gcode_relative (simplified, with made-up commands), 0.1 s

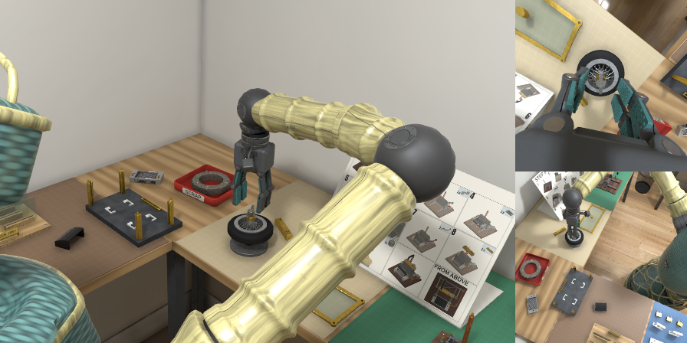R 731 -212 137, 0 0 -100, 25 97 0, 51. Camera -397 -453 820, 87 18 -47, 23 -97 6

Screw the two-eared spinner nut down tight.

G91 G1 X-12.4 Y3.6 Z17.7 A0.1 B0.0 C-0.1 S64.7
